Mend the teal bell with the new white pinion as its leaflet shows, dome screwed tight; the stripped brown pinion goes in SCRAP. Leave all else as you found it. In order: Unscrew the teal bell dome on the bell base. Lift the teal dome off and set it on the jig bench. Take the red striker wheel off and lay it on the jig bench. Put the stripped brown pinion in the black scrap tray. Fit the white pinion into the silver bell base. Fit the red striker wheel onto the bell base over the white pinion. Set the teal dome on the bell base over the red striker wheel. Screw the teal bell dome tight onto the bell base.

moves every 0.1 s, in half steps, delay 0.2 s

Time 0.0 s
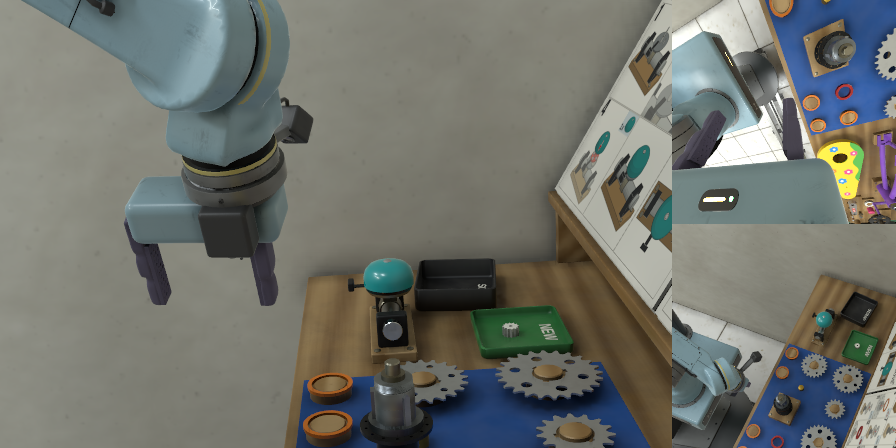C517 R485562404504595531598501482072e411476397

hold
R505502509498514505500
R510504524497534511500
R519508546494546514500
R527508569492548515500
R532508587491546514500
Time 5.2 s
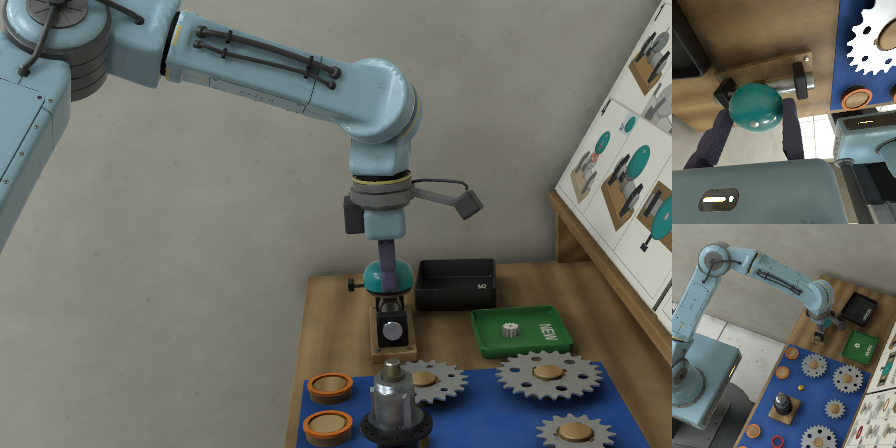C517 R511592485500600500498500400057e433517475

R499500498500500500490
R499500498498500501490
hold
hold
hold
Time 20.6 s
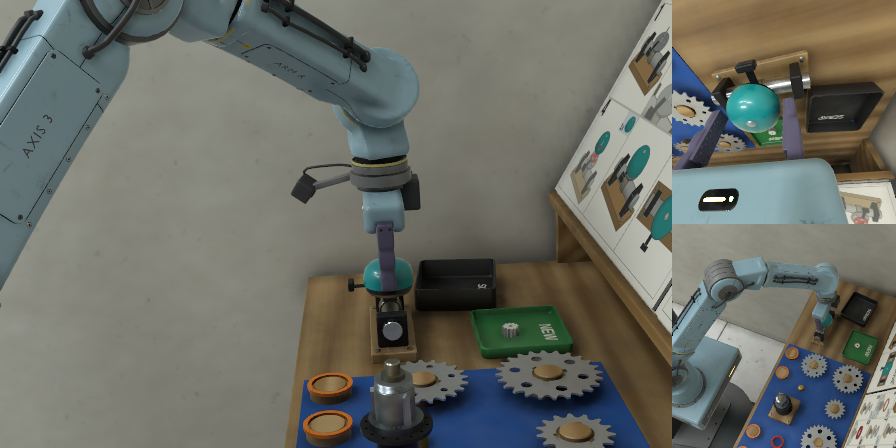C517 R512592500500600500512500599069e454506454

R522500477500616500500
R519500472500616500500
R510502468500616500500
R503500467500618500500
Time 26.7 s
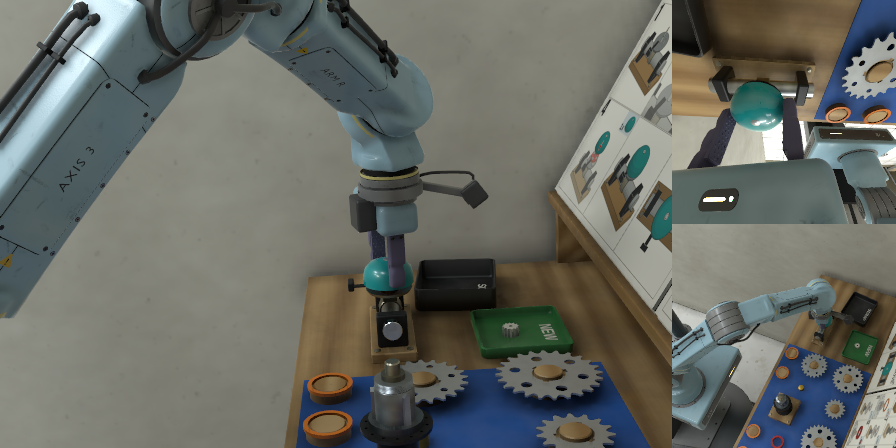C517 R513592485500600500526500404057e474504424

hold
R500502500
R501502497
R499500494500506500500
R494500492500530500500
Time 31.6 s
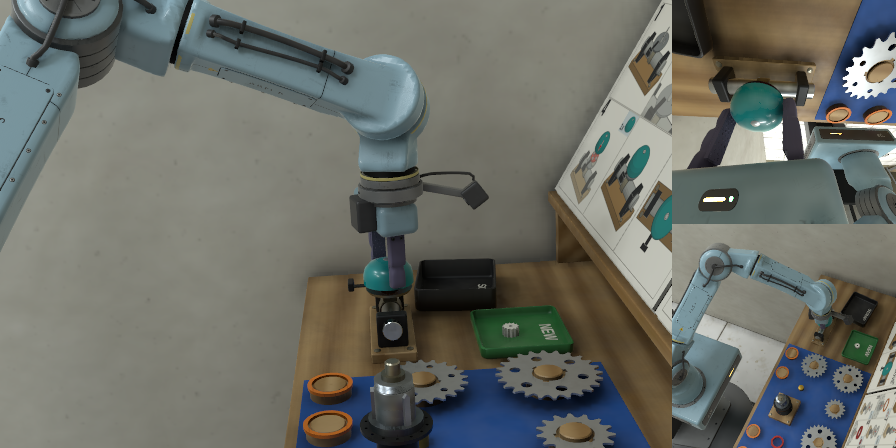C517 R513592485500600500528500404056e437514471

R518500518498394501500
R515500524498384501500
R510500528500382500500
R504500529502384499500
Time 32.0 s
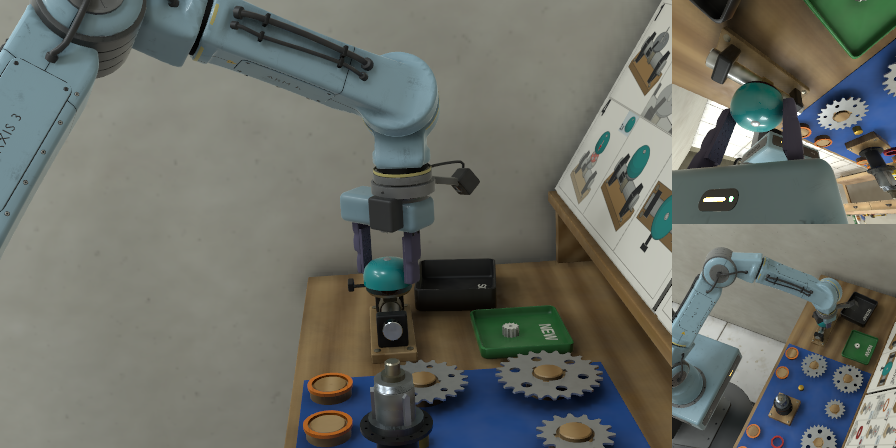C517 R517592488499600499582500443056e444511466

R498500530502382499500
R491500530502382499500
R485500528502382499500e512492485
R481500523503384501500
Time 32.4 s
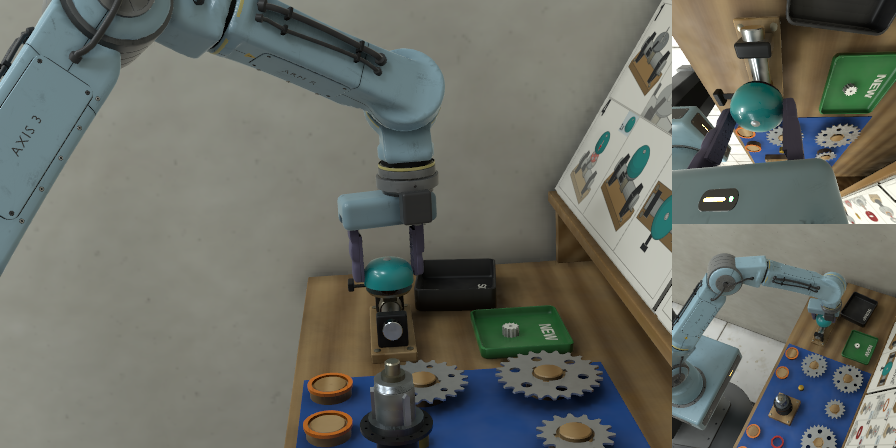C517 R518592494500600499596500528056e450510460

R476500519503384501500
R472500515500386500500
R469500509500384500500
R469500500501382502500
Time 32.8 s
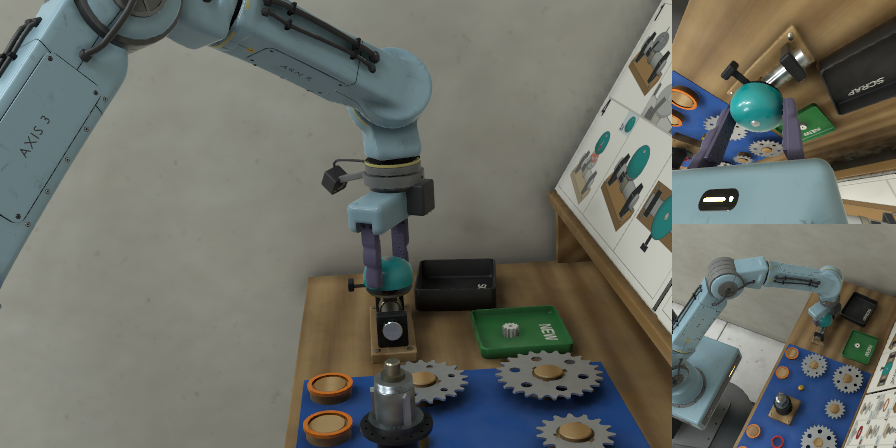C517 R514592498500600499539501592056e453508456

R470500495501384502500
R472500490501384502500
R476500483501384502500
R480500479501386502500
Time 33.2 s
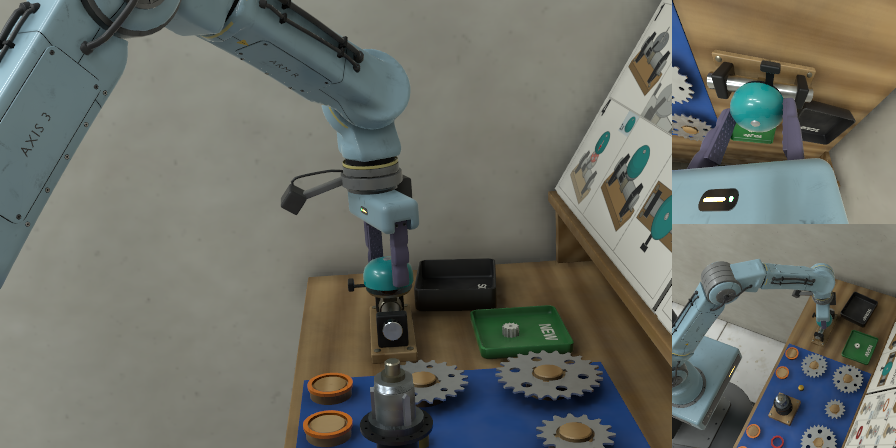C517 R508592498501600499453501588056e455504449

R485500476501388502500
R490500476499392503500
R496500475499392503500
R501500475501394502500
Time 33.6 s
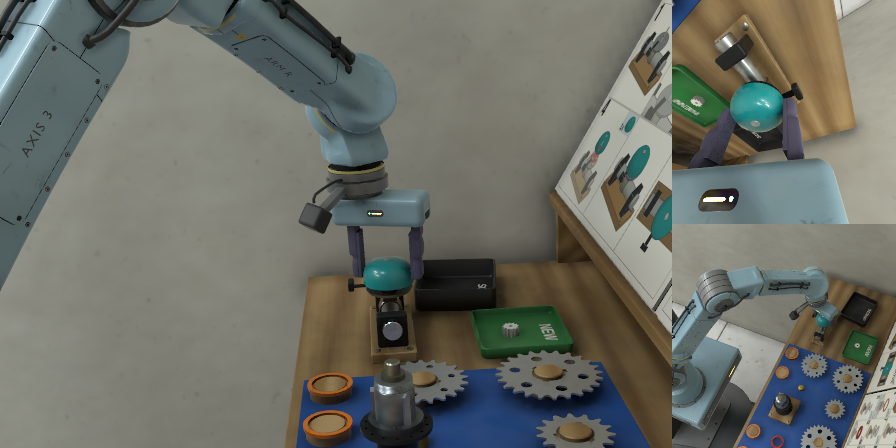C517 R505592493501600500402501522056e458500441

R508498476501392502500
R511496478499394503500e521500471
R516494483498396501500
R518494486500398500500
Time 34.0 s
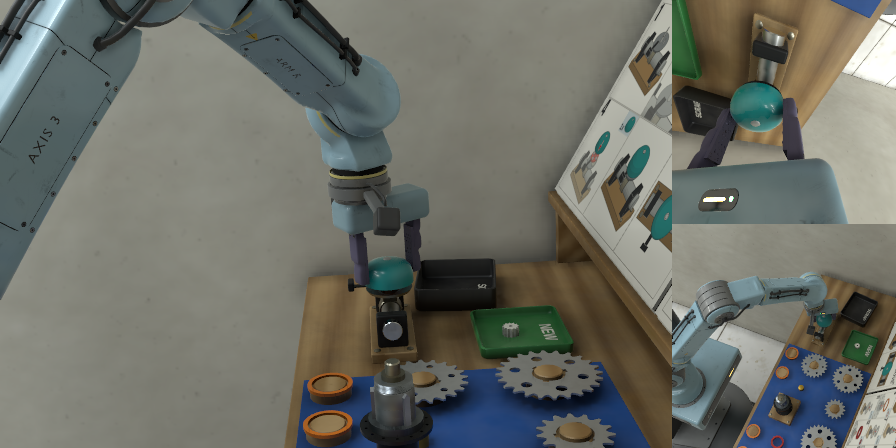C517 R506592488500600500417500444056e462499433

R522492491501398502500
R522490495501400502500
R521490501500410500500
R517490502502426499500
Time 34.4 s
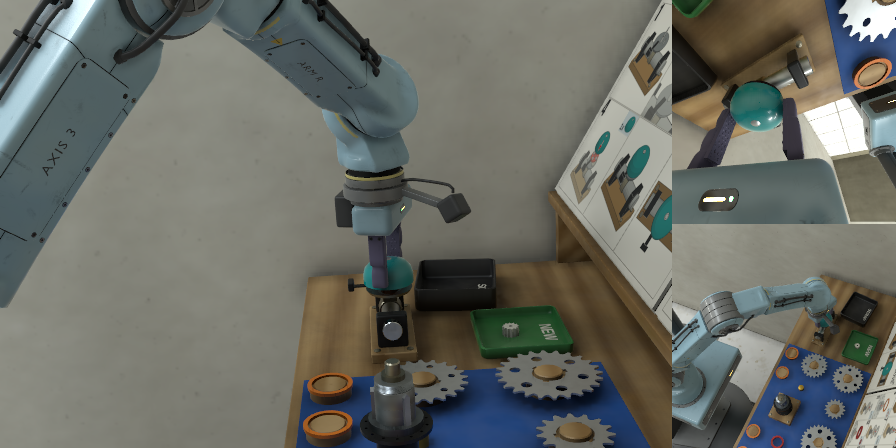C517 R510592485500600500480499402056e468501427

R510496502502452499500
R506502499
hold
R500500500
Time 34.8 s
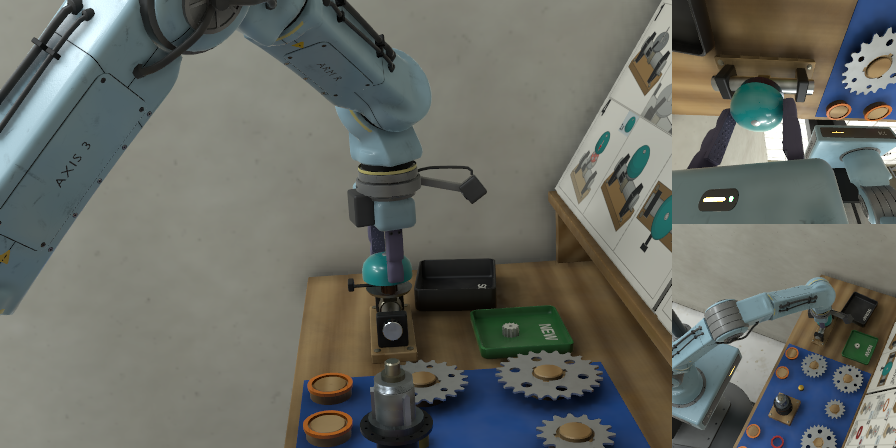C517 R513591485500600500526500403056e473503424

hold
hold
R500478500
R498458501500504500500
R487462509500530500500
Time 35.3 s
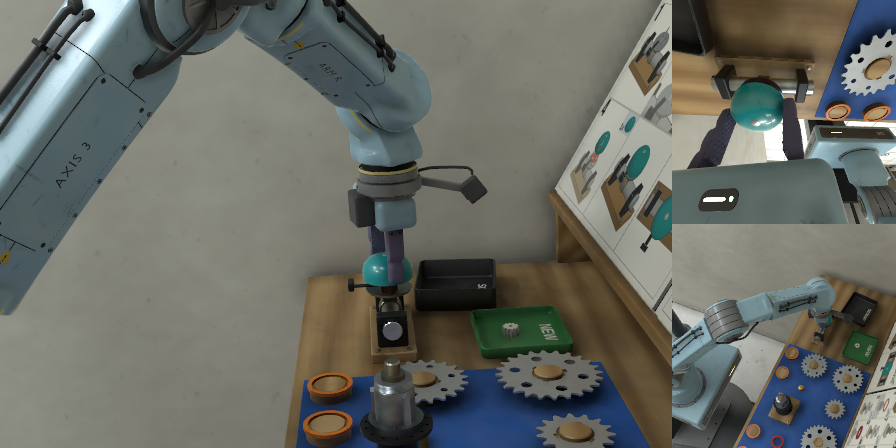C517 R513590485500600500525500403056e473503424

R475480522498560501500
R463494542498578501500
R455504557500584500500
R452516568500584500500
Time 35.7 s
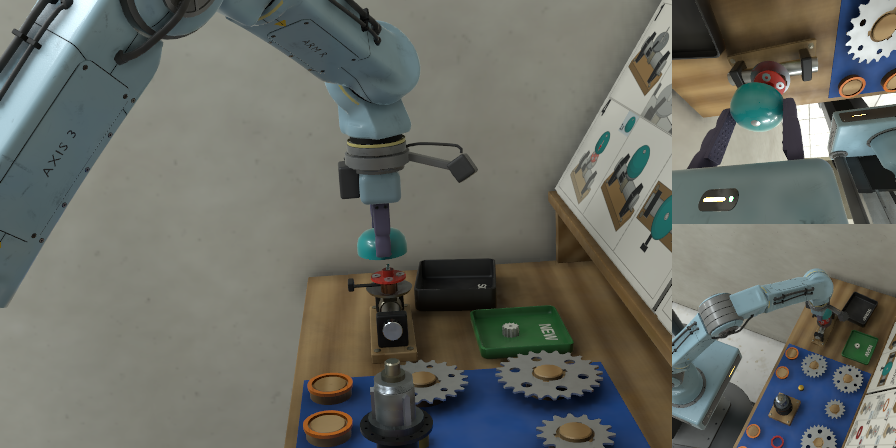C517 R510583489500600499495499400056e469500425

R449526576500584500500
R450536582500584500500
R455548582500586500500
R461562577500586500500
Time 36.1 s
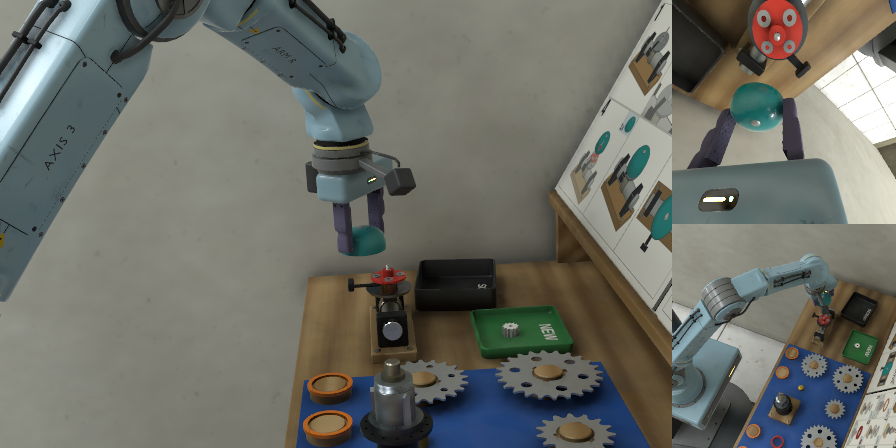C517 R499588504500600500436499423056e464502438

R467570567499580498500
R476572549499570498500
R487562527500550500500
R497542511502526499500
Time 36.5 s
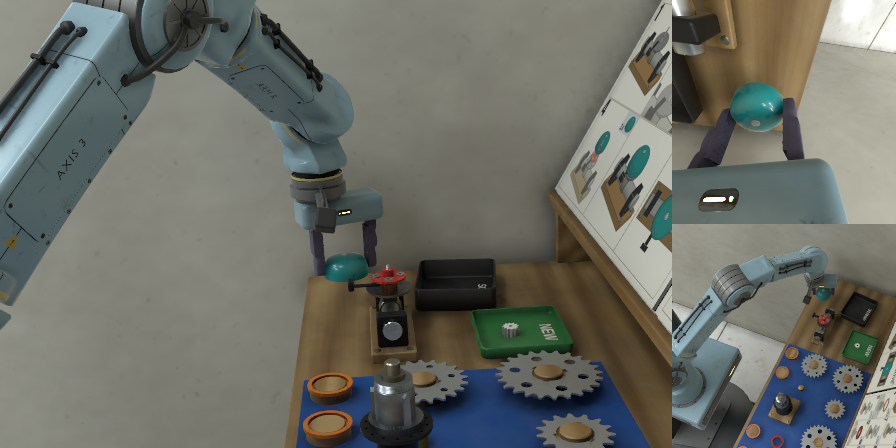C517 R492601520500600499403500474056e460511454

R499522503
R500508500500500500500
hold
hold
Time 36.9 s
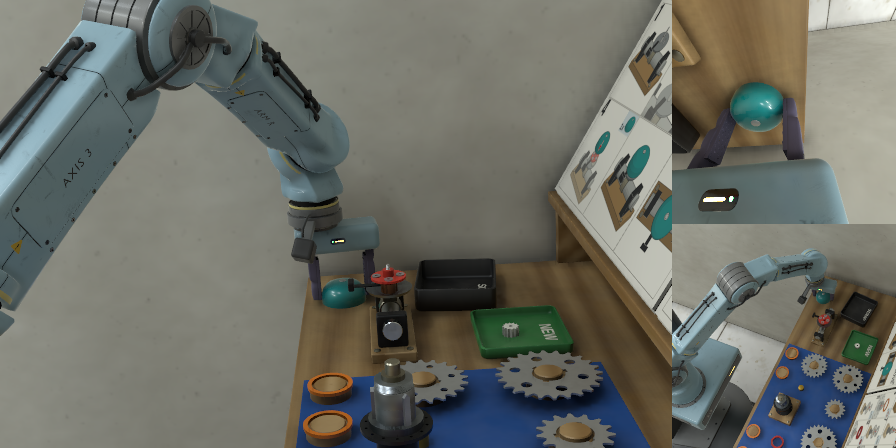C517 R491609522500600500400500491056e460516460

R497504499500500500512
R495504498
R495502498
hold
hold
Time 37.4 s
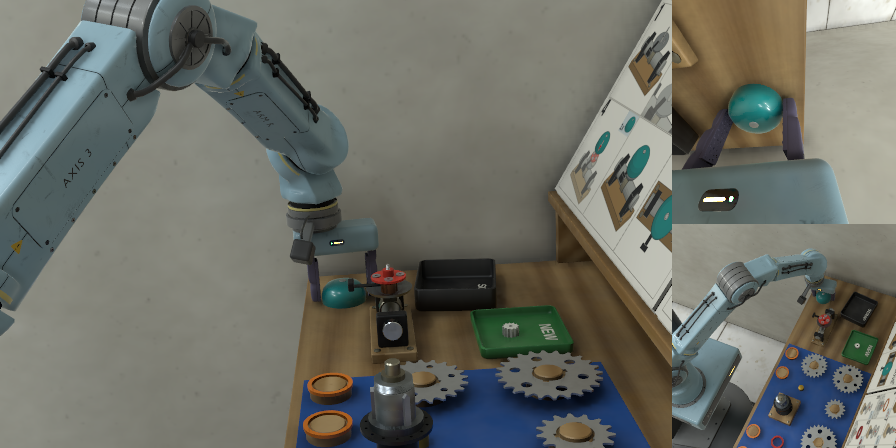C517 R490610522500600500400500491066e459516460

hold
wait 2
R500474500
R501448502500506500500
R503440505500538500500
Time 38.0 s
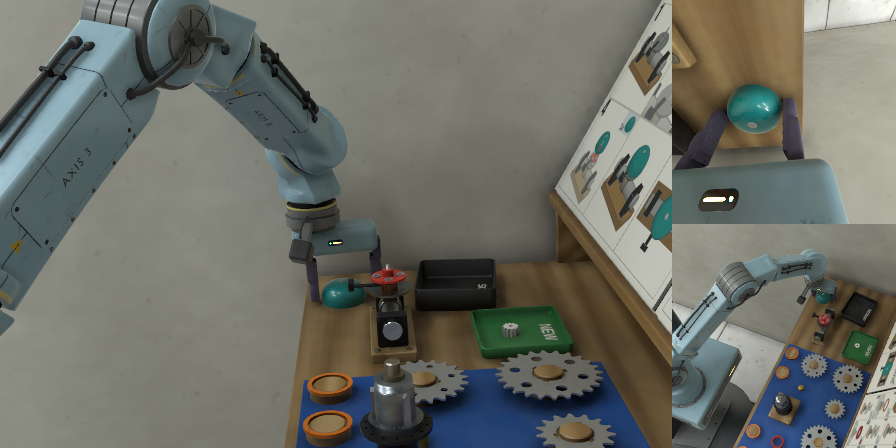C517 R490609522500600500400500491068e459515460

R507446510498574501500
R514448506498596501500
R523452497500606500500
R530458484500608500500
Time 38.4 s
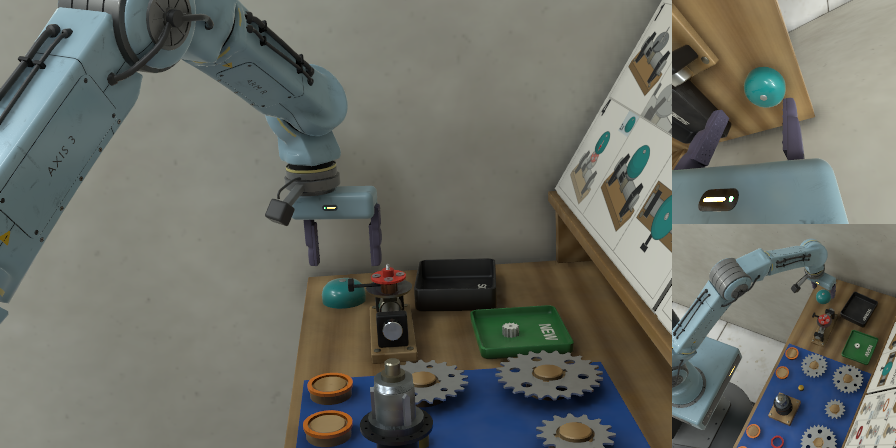C517 R491596523500600499404500529068e455511459

R534462478500608500500
R538468469498608501500
R540474464498608501500
R542478458500608500500e487490497
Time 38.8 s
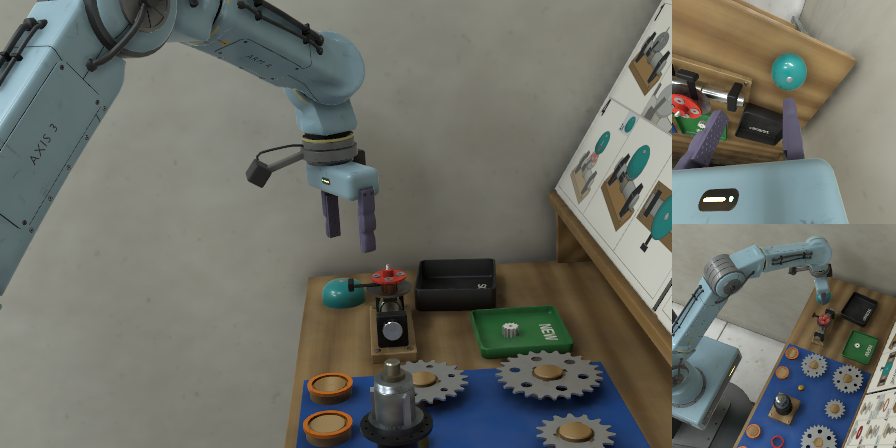C517 R498587520500600500457500590068e451509459

R538482456502606499500
R533484454511602499500
R531488455521596498500
R525488458530586498500
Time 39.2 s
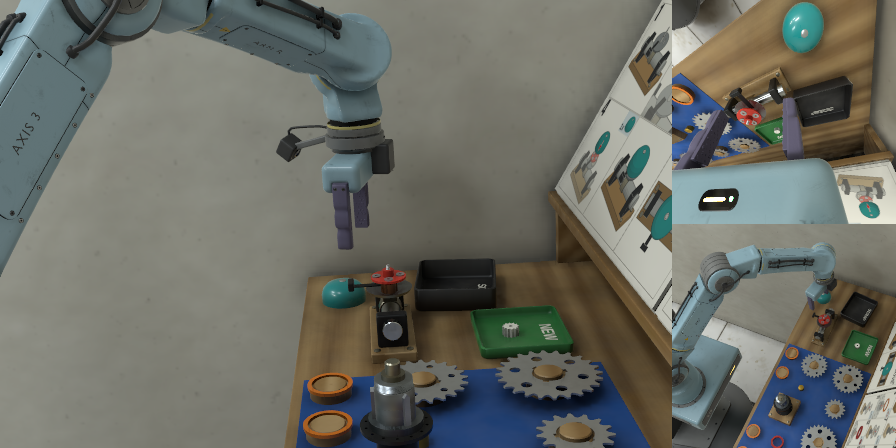C517 R506583510500600501536498593068e448506458

R522490464536578500500
R518492466541572501500
R516494469544566502500
R513496473544558507500
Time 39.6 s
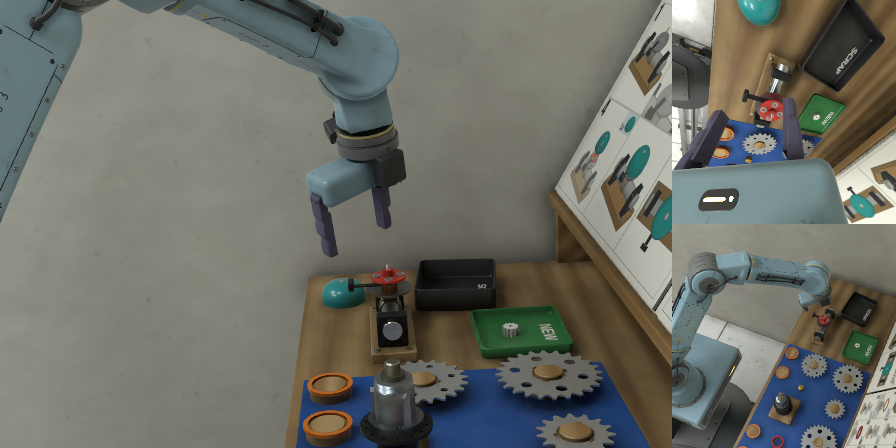C517 R511580501510597523584480550068e444498450

R512500476546554510500
R510502479543550514500
R507504483538544517500
R506506486536540517500
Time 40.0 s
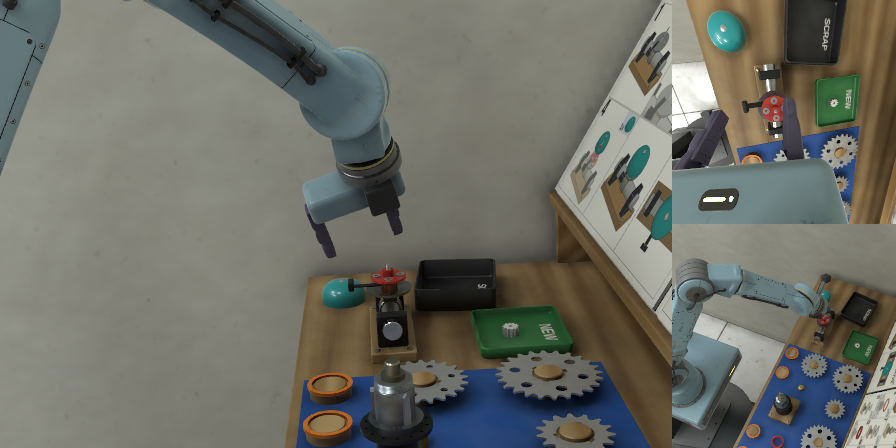C517 R514580496521585548597476501068e444492438

R504506487532540519500e525496460
R503508489528538524500
R502510495518524518500
R500512500507508505500
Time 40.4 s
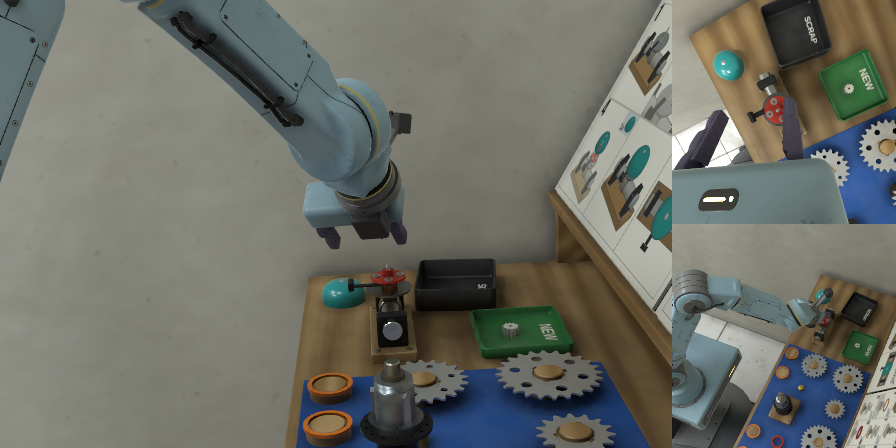C517 R515581492528574561594493466068e448490429

R498510501
hold
hold
hold
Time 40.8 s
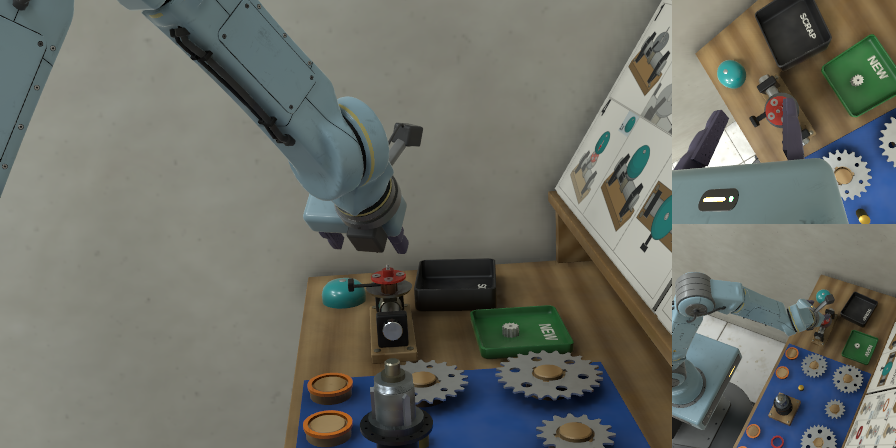C517 R515584492529572563591500459068e450490428

hold
R498514501500500500460
R496528502500500500460
R496526502500500500461
R496516500
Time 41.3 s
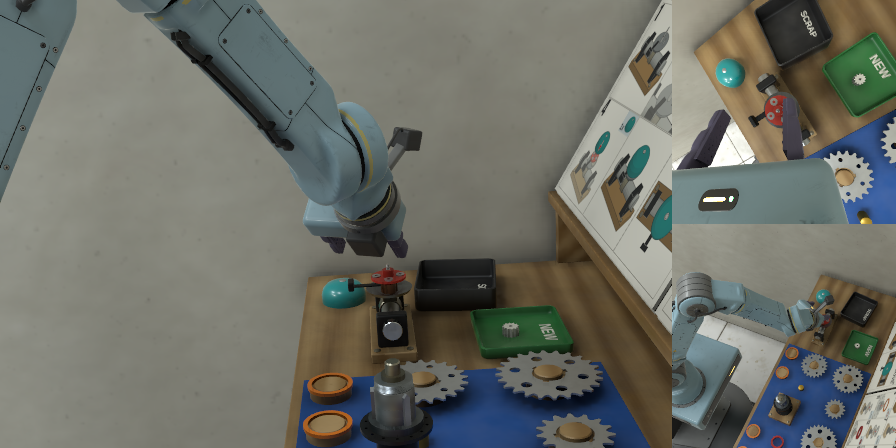C517 R515586492528572563591500459061e451491429

R496512500
R496512502
hold
hold
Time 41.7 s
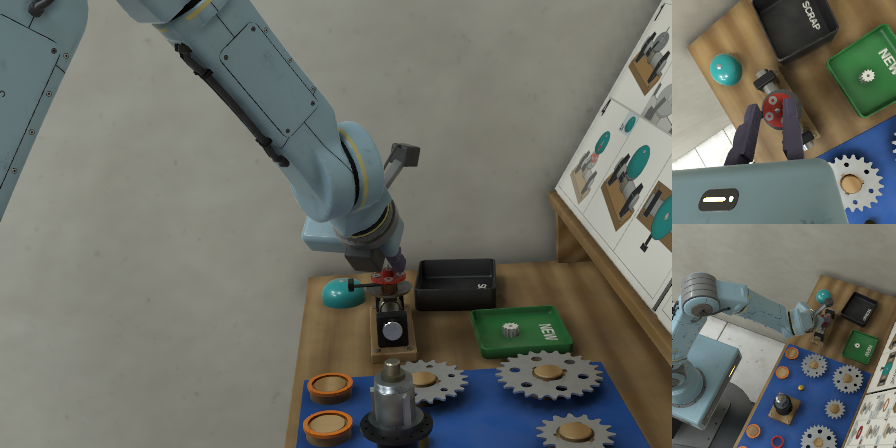C517 R514589492529572563591500459027e452492430

hold
R500500500500500500473
hold
hold
hold
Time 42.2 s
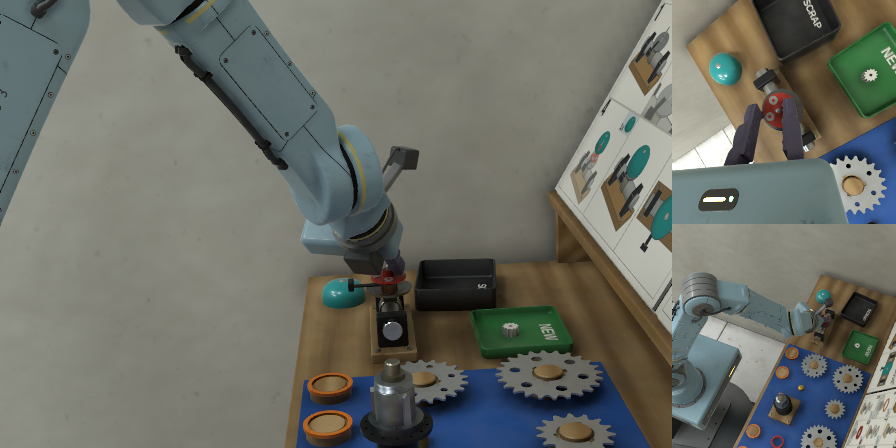C517 R514590492529572563591500459025e453492431

R502500499
hold
hold
hold
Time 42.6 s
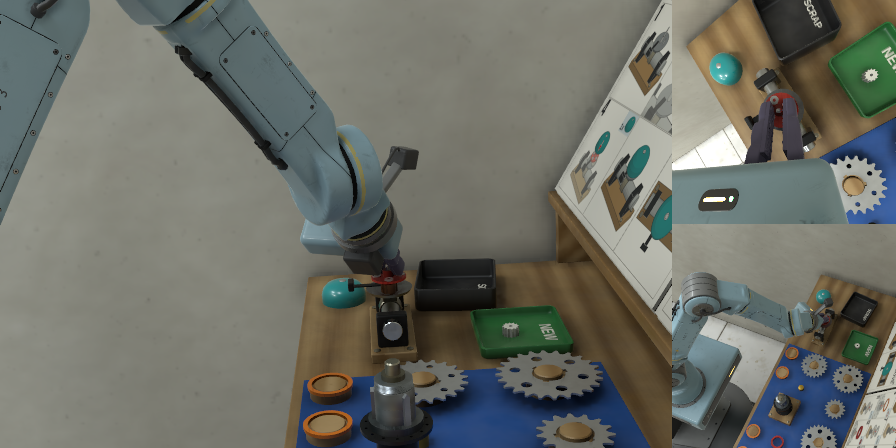C517 R513590493528572563591500459011e453492431

R502478499
R498460496500500500500
R482462487500492500500
R462482475500484500500
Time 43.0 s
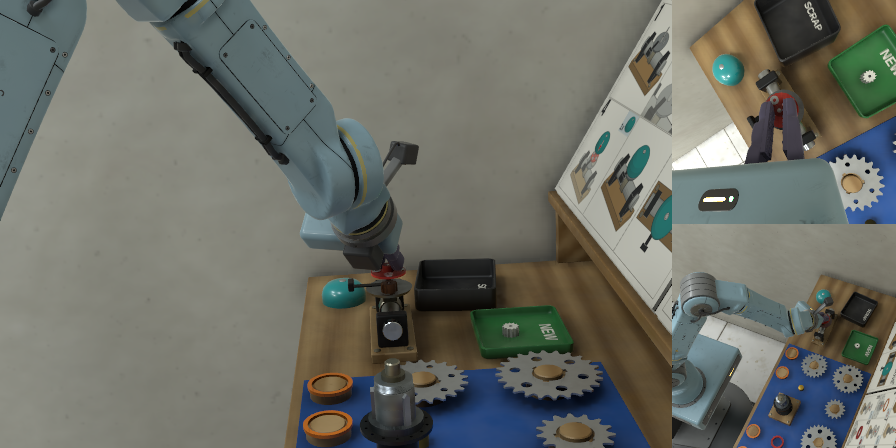C517 R513587492528572563591500459011e452492430

R443512464500476500500
R434542460500472500500
R447572467500478500500
R461588477500484500500
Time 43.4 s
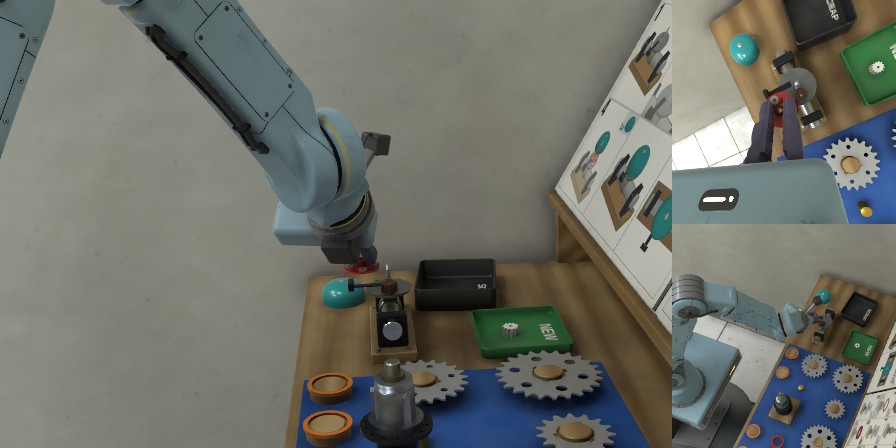C517 R504586486520572566596500472011e448488424

R478584489
R492566493501496502500
R496546497
R500528500
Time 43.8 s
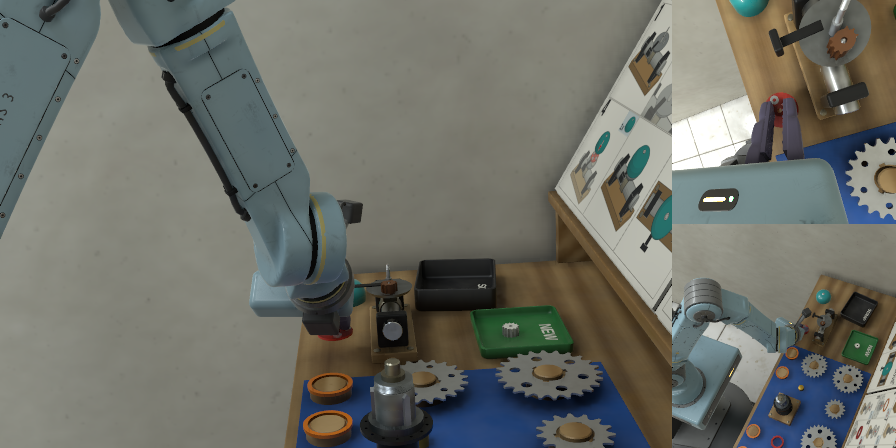C517 R497603482513572568598500481011e456493428

R500512500
hold
hold
hold
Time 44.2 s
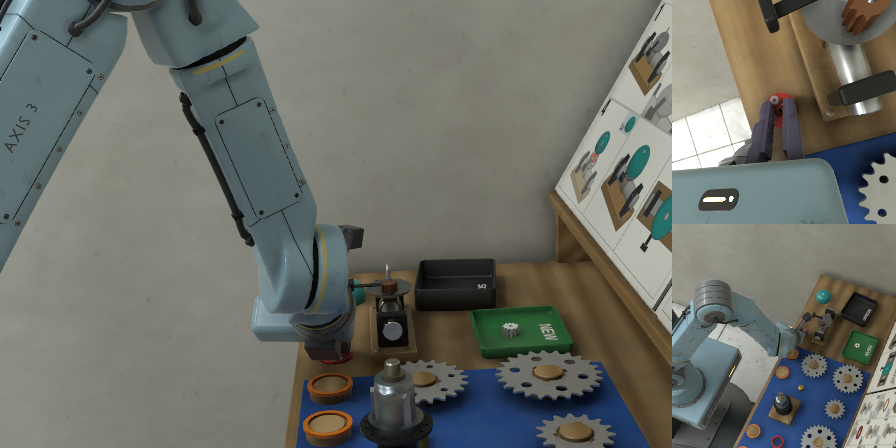C517 R497608482512572569598500482011e461497431

R502500499500500500518
hold
R503500501
hold
hold
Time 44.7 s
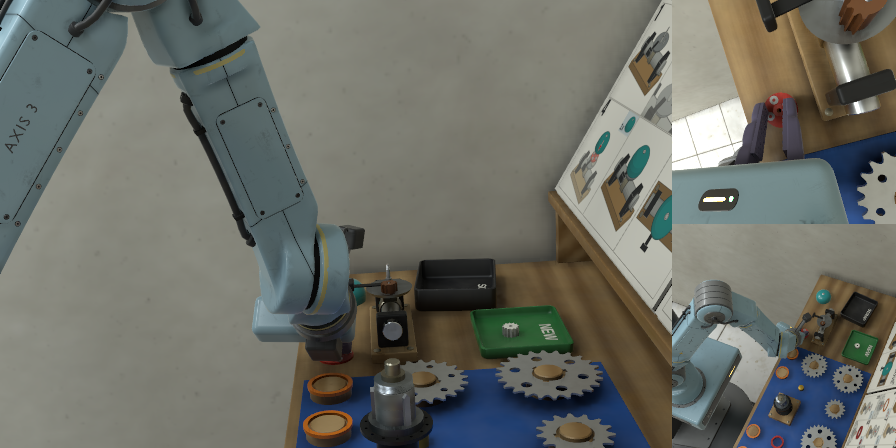C517 R497608482512572569598500482025e461497431

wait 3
R500490500
R502474499
R511442503497500499500
R523414510496498500500
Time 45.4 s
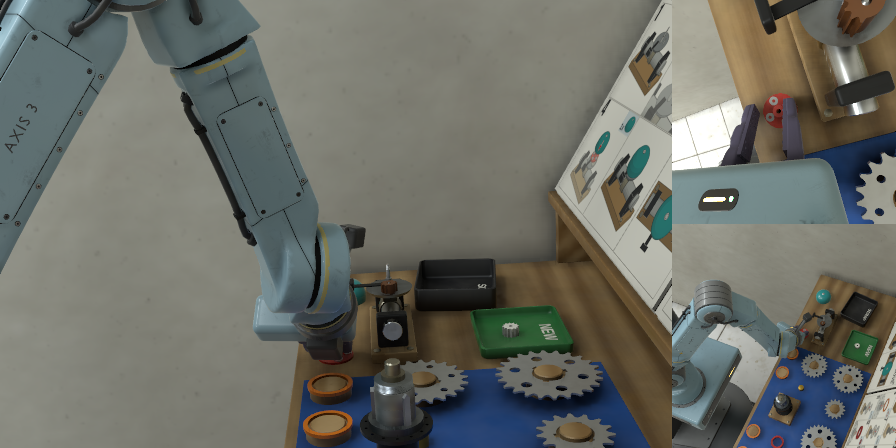C517 R497607482512572569598500482029e460497430

R543412518496498500500e464474478
R563426526494498501500e477492507
R568450532494496501500e498508526
R567474529494496501500
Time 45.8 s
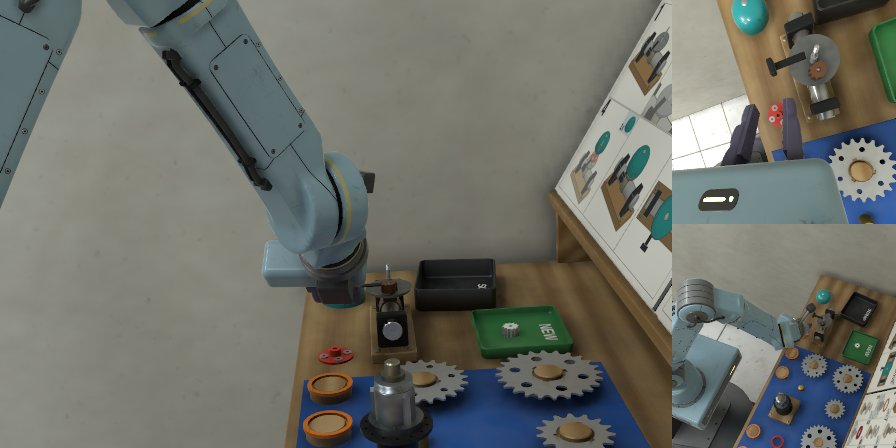C517 R502592484512573567599500483029e453490424

R547496516494498501500
R517506507
R501506502
hold
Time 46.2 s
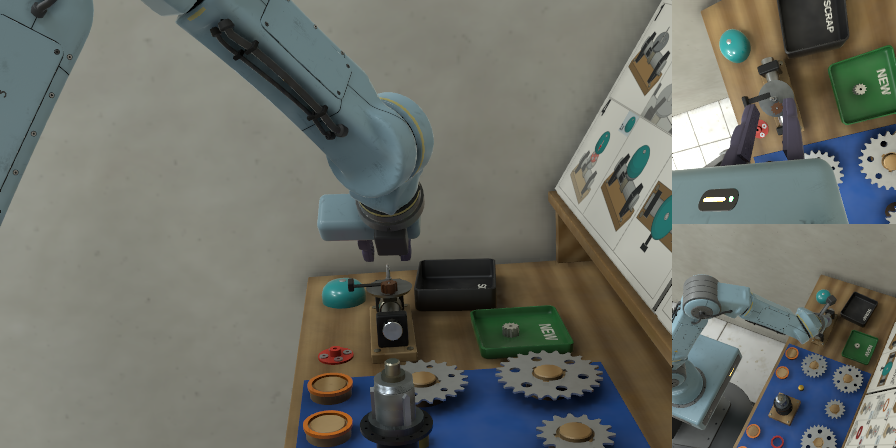C517 R516585489509577563599500485029e454493430

hold
hold
hold
R494520501502506499500
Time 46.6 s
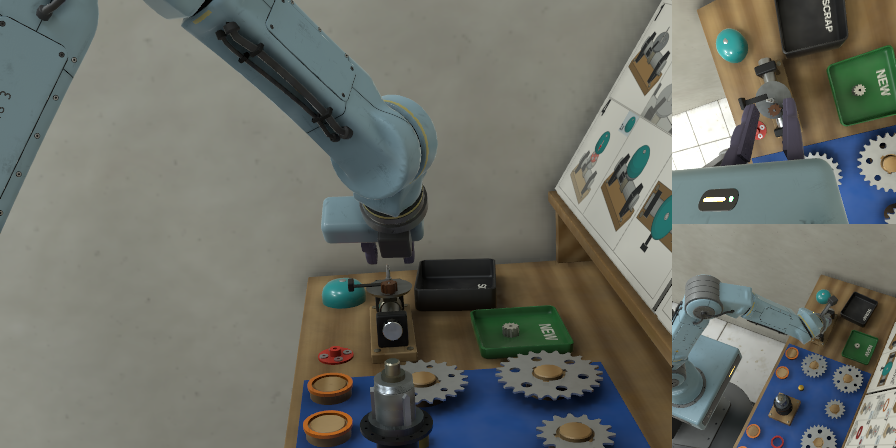C517 R516586489509577563599500485029e455493430

R488540499502510499500
R492536497500508500500
R496520497
R496512500
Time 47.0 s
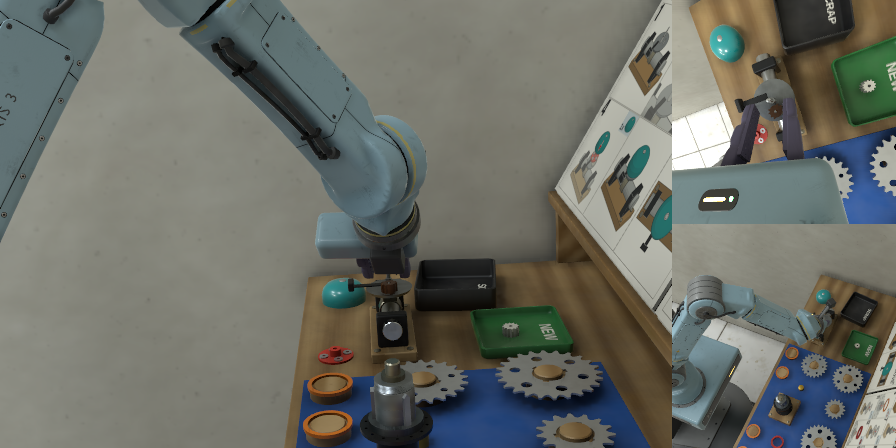C517 R515591489512576563598500481029e456494431

R496510502
R498506501
hold
hold
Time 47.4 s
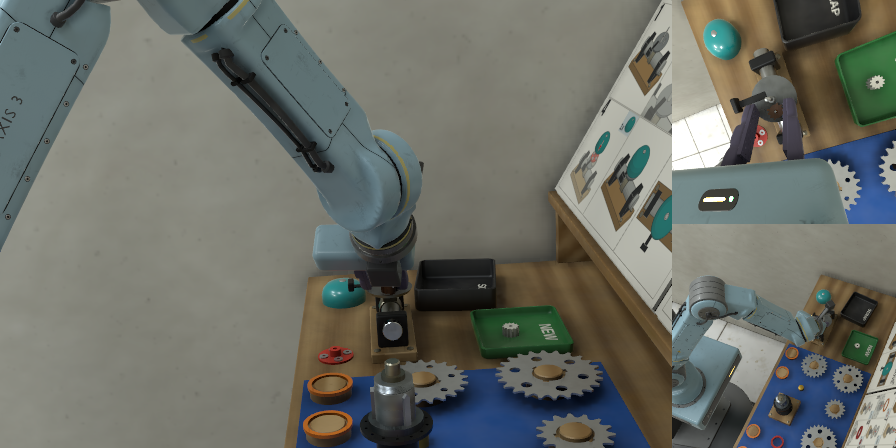C517 R514594489513576563598500480029e457495431

R502500499500500500471
hold
R500500500
hold
hold
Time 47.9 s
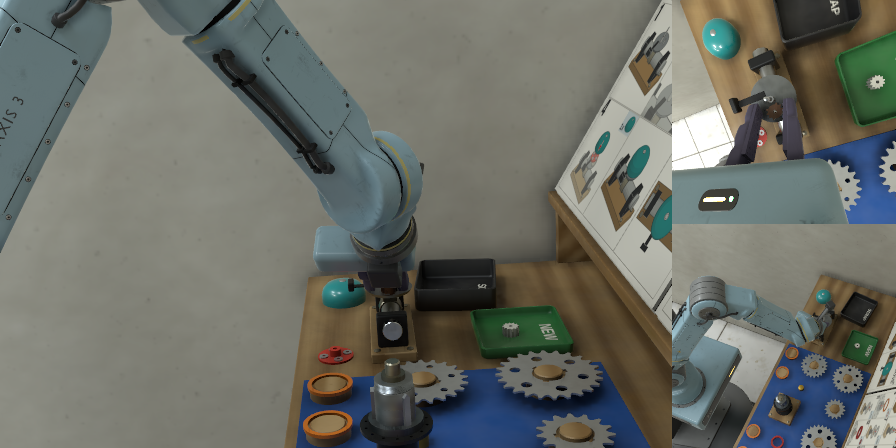C517 R514594489513576563598500480020e457495431

hold
hold
hold
R502472499
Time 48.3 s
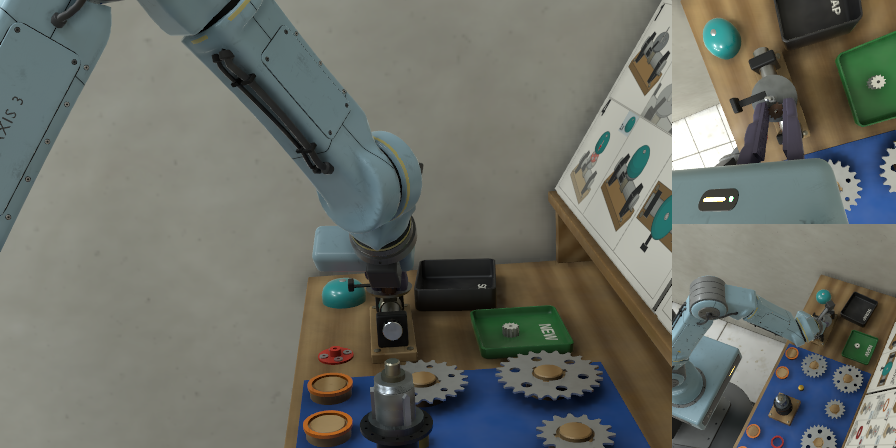C517 R514594489513576563598500480017e457495431

R504446503
R515450519500500500500
R529472543
R544496567
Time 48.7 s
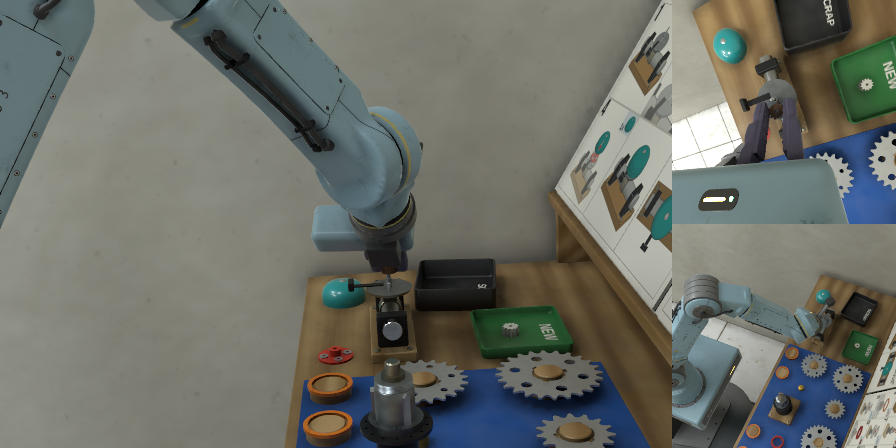C517 R515586490513576563598500480017e454493430

R553512581
R557530585
R556542582
R548556572
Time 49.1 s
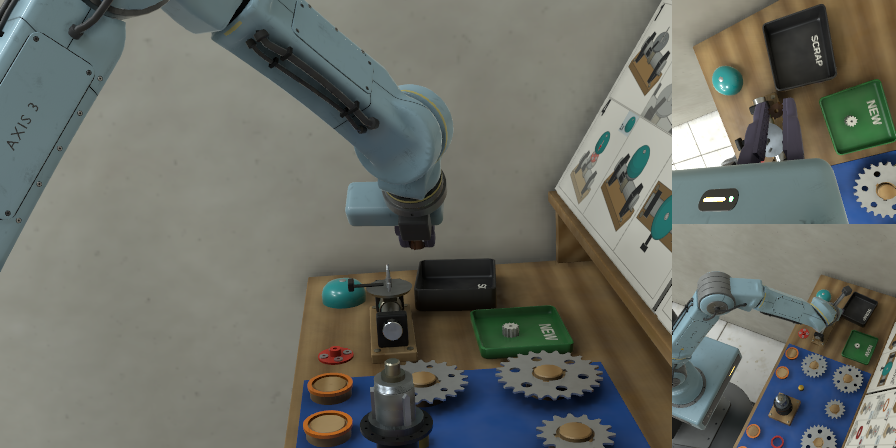C517 R525587504512577563598500480017e458499438

R543568561
R528570542
R515564521
R506546508
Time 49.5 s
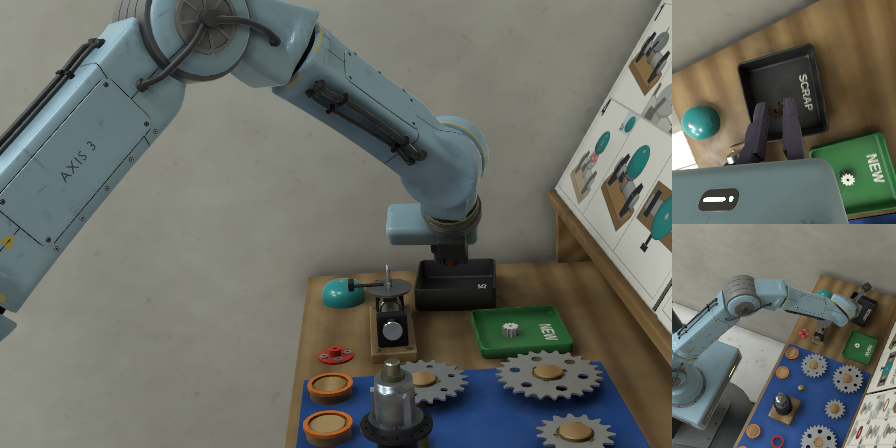C517 R535599519512577563598500481017e468515451

R501530502
R499512498
hold
hold
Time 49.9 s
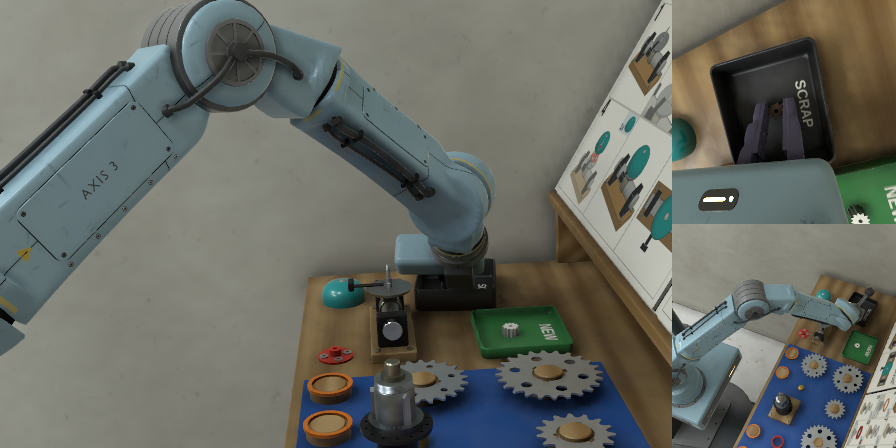C517 R536608521513577563598500480017e473522453

hold
R502502499500500500510
R504502500500500500509
hold
hold
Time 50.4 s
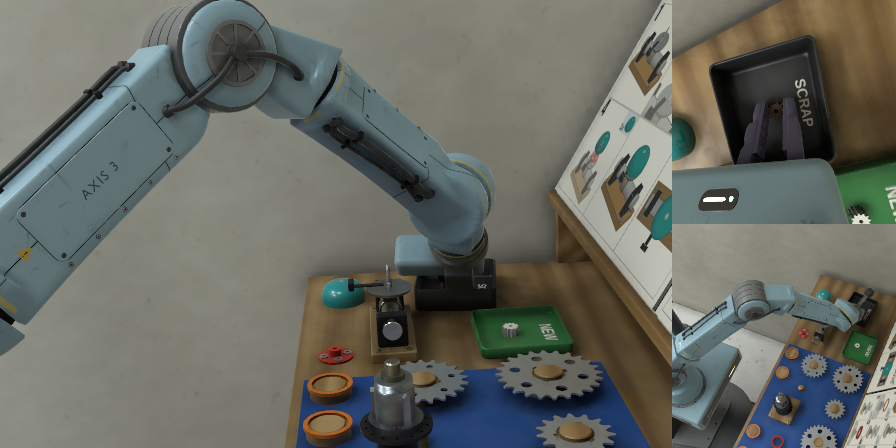C517 R537608520513577563598500480019e473522453

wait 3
R500490500
R500476496500502500500
R510458475499512498500
R520452447499524498500
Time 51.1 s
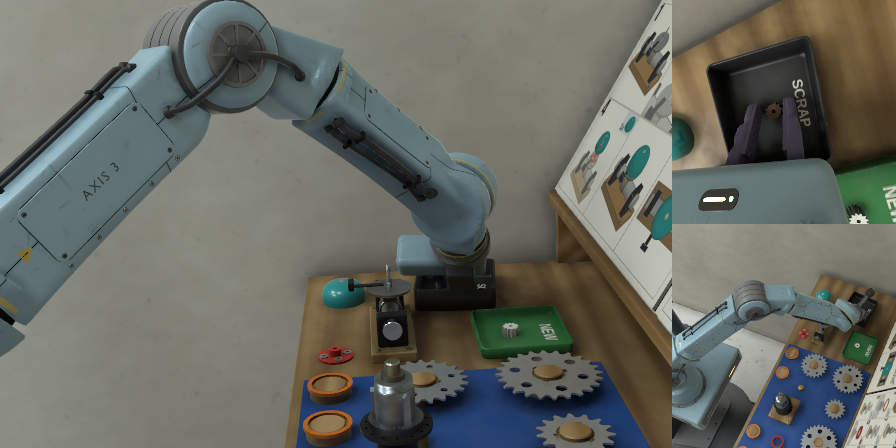C517 R537608520513577563598500480026e473522453

R529460420500536500500
R535476401502544499500
R537490393504546500500
R534502395506544499500e502470452
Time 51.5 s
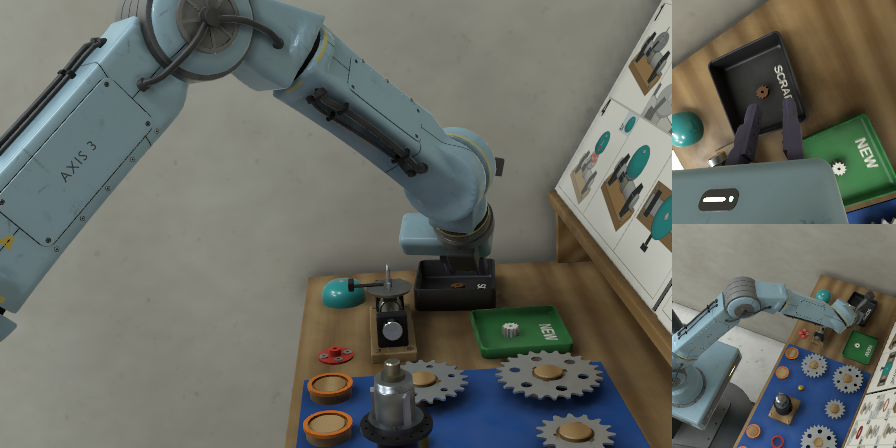C517 R541599510524577560593499464026e469513448

R527514412507536496500e508482462
R517522437504526495500e503496489
R509522466503516496500
R503514492
